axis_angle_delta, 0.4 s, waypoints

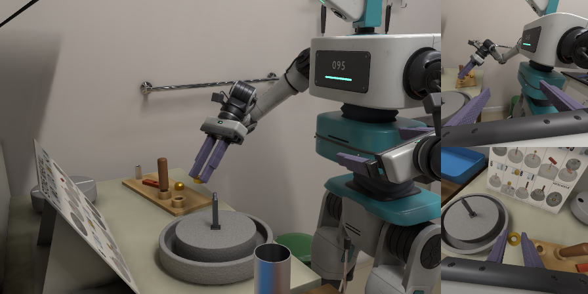R 491 -118 130, 61 21 -76, 33 -95 0, 33. L 247 236 264, -25 -95 -18, -93 19 30, 128. Base. Camera 808 795 476, -37 -89 -27, -92 39 -3

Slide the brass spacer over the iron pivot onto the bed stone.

right position: 2.5 15.6 4.9; rotation: 0.02 -0.01 1.00 12.2; gripper: 2.4
left position: 0.0 0.0 0.0; rotation: -0.85 0.31 0.43 0.1
base: 0.0 0.0 0.0
